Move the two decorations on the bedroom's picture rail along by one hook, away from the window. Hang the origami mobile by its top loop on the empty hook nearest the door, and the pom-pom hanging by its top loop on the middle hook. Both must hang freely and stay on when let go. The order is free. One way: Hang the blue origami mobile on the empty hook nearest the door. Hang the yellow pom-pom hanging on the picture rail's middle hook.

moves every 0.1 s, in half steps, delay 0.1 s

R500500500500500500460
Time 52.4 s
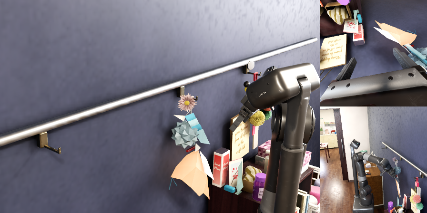C519 R577650635454586524450497414110e592603521

R497490493509486498460
R491474482522466494460
R489460475533448490500
R485454471539438487460
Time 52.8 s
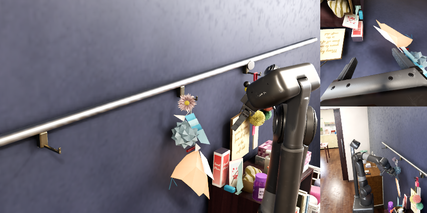C519 R576647633453584525465509407099e593603519

R483454470543432488460
R483456470545432487460
R485458473545434487460
R483456470545434487462
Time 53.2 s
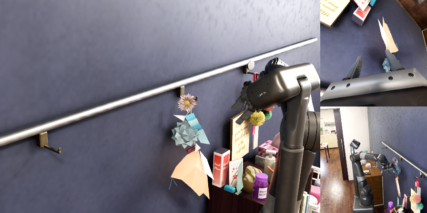C519 R573637626448581528516541410063e597605512

R481456470548434485500e538510473
R480454469550436485500
R477454471552436486500
R477456471552438484500
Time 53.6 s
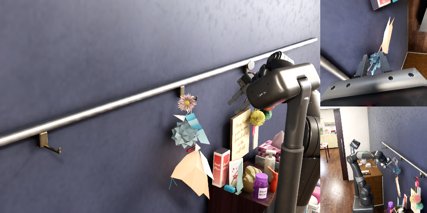C519 R568627620442576529558563449030e604607506

R475456471554438482500
R471456470554438482500
R469460471556440483500
R467462473556442483500
